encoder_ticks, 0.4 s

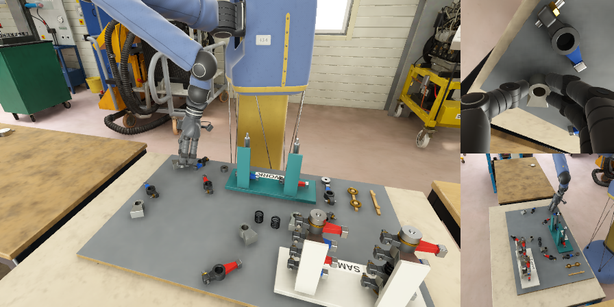R joints 112 47 -138 131 -73 -18 149, 558 -395 40, 10 -30 -95, 94 34 0, 22, tips 0 -22 176, 15 21 177, -15 24 178. Torso joints 689. Base. Camera 1342 -215 525, -86 0 -51, 1 100 -1
3328,2587,477,3543,1219,1843,3743,22,0,-22,176,15,21,177,-15,24,178,689,0,0,2048

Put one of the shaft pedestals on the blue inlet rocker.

3373,2594,500,3566,1189,1888,3735,7,0,-12,173,15,16,176,-15,14,175,689,0,0,2048
